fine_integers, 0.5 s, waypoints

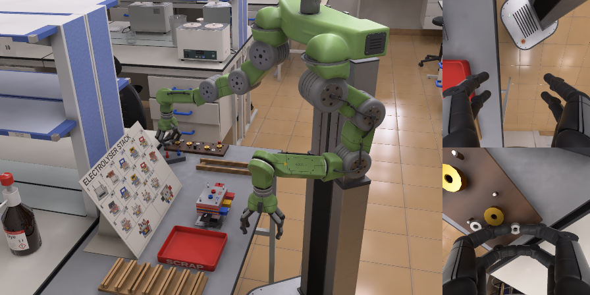R 398 -681 12, 2 -8 -100, 96 27 0, 10, tips 18 -14 130, 18 12 129, -18 7 127, -18 -6 127. L 264 186 92, 0 -1 -100, -83 56 0, 93, tips 18 54 147, 18 -54 147, -18 -55 146, -18 55 147. Base. Camera 742 1336 1076, -25 -84 -48, -95 31 -4
39800,-68068,1205,18575,24544,-722,1026,1843,-1377,12958,1842,1250,12911,-1842,664,12682,-1842,-615,12681,26361,18606,9183,14708,-27648,124,9256,1839,5420,14657,1842,-5436,14675,-1842,-5457,14648,-1842,5476,14653,0,0,0

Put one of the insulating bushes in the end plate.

39797,-68082,1909,18569,24537,-726,0,1843,-696,12653,1842,247,12503,-1842,223,12496,-1842,-175,12495,26348,18639,9198,14713,-27652,131,9291,1839,5412,14660,1842,-5493,14664,-1842,-5514,14636,-1842,5547,14644,9,4,3
